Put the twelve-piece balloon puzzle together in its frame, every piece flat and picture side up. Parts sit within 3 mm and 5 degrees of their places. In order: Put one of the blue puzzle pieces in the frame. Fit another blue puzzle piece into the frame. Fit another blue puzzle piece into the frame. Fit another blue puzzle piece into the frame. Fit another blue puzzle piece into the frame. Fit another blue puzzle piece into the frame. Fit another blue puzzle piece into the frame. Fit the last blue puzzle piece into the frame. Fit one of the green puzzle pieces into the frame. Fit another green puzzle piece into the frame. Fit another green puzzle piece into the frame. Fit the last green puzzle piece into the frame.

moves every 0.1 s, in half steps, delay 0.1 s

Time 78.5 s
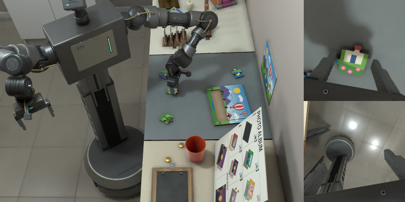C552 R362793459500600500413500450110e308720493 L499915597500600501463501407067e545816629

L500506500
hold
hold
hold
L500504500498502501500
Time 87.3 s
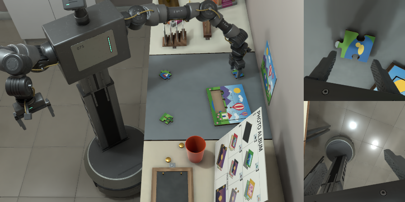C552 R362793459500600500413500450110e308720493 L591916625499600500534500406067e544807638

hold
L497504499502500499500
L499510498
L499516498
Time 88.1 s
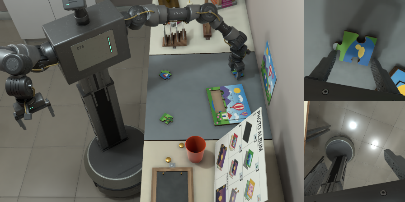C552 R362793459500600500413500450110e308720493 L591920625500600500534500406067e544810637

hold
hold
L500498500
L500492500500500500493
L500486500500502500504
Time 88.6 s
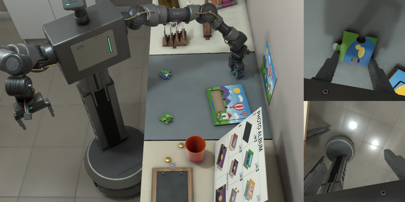C552 R362793459500600500413500450110e308720493 L591920625500600500534500406056e544810637

L498482497500504500500
L495480489500510500500
L485480471500524500500
L477480453500540500500
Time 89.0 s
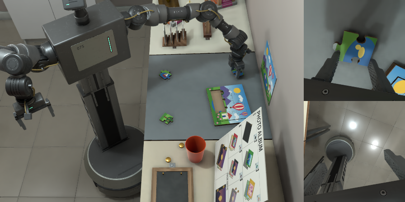C552 R362793459500600500413500450110e308720493 L591917624500600500531500405055e544807638

L467482431500558500500
L458482415500572500500
L451484405500582500500e510484479
L450486403500584500500e511490470
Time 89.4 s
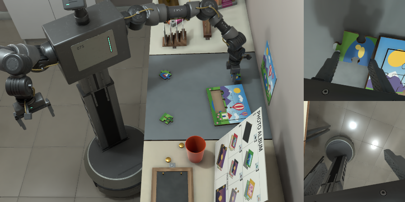C552 R362793459500600500413500450110e308720493 L585913612500600501496501400055e545804638

L452490402500584500500
L452492402500586500500
L452496402498586501500
L450498403499584503500
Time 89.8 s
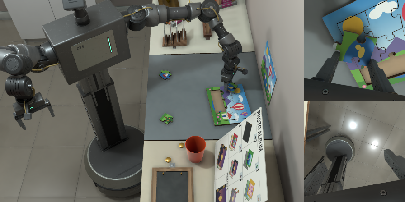C552 R362793459500600500413500450110e308720493 L576911593501600500442501418055e547803632

L451500405500582500500
L454502408500580500500
L460506421500570500500
L469508437500554500500
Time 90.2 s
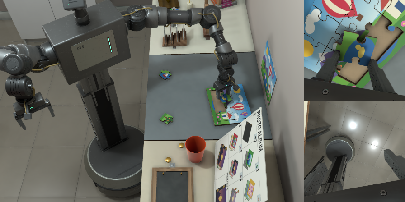C552 R362793459500600500413500450110e308720493 L565911573500600500405500468055e548806618

L480512460500536500500
L490516478500520500500
L497516492
L499514498
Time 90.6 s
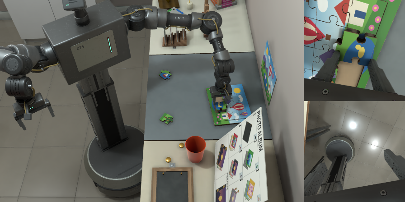C552 R362793459500600500413500450110e308720493 L562914565500600500401500490055e548808612

L501508502
L500504500
L500502500
hold
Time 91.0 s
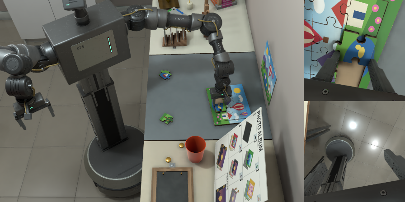C552 R362793459500600500413500450110e308720493 L562915565500600500401500490055e548808612

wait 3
L500500500
L500502500
L500504500498500501500
L500506500
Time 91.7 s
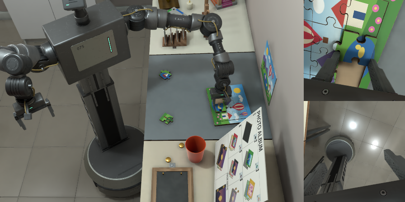C552 R362793459500600500413500450110e308720493 L562916565500600500401500490055e548808612

L500508500
L497508499
L498506501500502500500
L498506501
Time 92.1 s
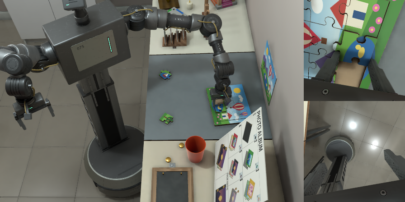C552 R362793459500600500413500450110e308720493 L562917565500600499401500490055e548809611

Le502496492
hold
hold
hold
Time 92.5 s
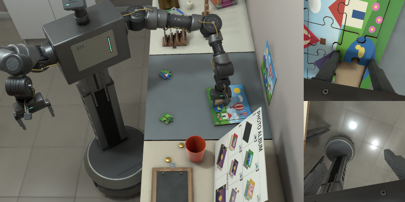C552 R362793459500600500413500450110e308720493 L561918565500600500400500490055e548809611

L500498500500500500510
L500498500500500500506
hold
L500500500
hold
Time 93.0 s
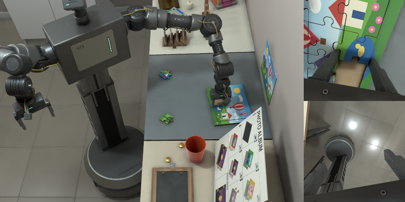C552 R362793459500600500413500450110e308720493 L561918565500600500400500490061e548809611

hold
L500494500
L500488500
L495484503
L488484511500498500506
L469486526500494500500
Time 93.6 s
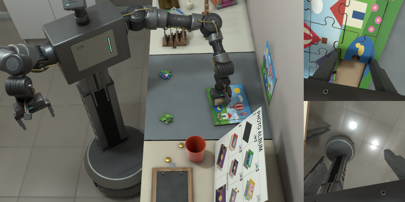C552 R362793459500600500413500450110e308720493 L561916565500600499400500490061e548808611

L450486544500488500500
L426488565500482500500
L411490578500478500500
L399492586501476502500
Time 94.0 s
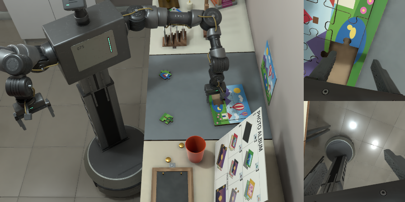C552 R362793459500600500413500450110e308720493 L550913575500600500402500481067e548805625

L396494589501476502500
L395494591501476502500
L397496590500474500500
L396498589500474500500
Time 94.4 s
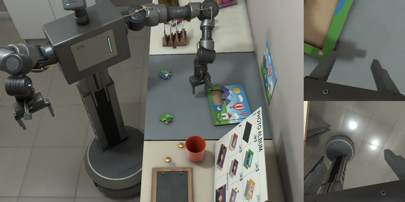C552 R362793459500600500413500450110e308720493 L533912590500600500405500468067e546803636

L394502590501474502500
L394504590501476502500
L394504590501476502500
L397506587500476500500
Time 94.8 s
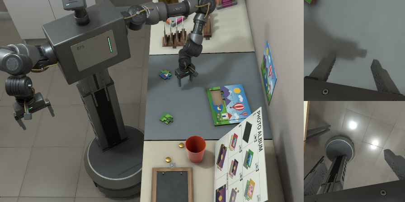C552 R362793459500600500413500450110e308720493 L510912610500600500413501450067e541803648

L401508582498476501500
L414510573498480501500
L433510558500484500500
L458512538500490500500
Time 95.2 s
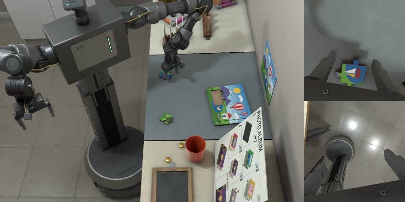C552 R362793459500600500413500450110e308720493 L493913624500600500421500439067e539804653

L478512520500494500500
L493512505
L497510499
hold
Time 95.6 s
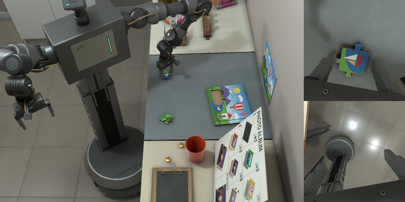C552 R362793459500600500413500450110e308720493 L488916629500600501424501435067e538808653

hold
hold
L500506500
L500512500498498501500
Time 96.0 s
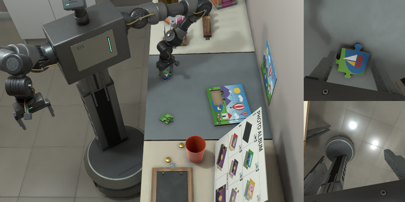C552 R362793459500600500413500450110e308720493 L487916629500600500424501435067e538808653

L499516498
L499514498
L500510500
L501506502500500500484
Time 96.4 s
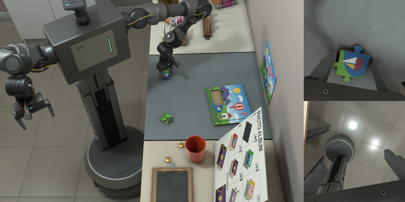C552 R362793459500600500413500450110e308720493 L487919629500600500425500434067e538810652

hold
hold
hold
L499498498500500500493
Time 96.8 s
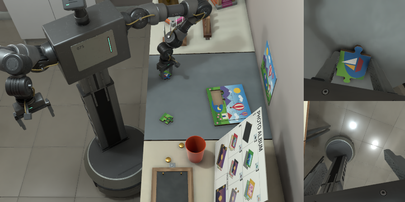C552 R362793459500600500413500450110e308720493 L487920629500600500425500434056e538810652

L500492500
L500486500
L505482497
L510482490500502500500
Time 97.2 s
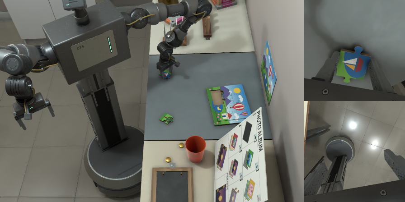C552 R362793459500600500413500450110e308720493 L487918629500600500425500434055e538809652

L529482475500508500500
L550484460500514500500
L574484442500518500500
L591484430500520500500
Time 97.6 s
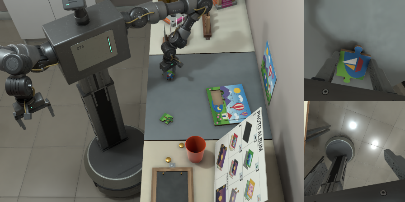C552 R362793459500600500413500450110e308720493 L494915623500600499421499439055e539805653

L600484424502524499500
L604486421502526499500
L603490420503526501500
L604492419502526499500
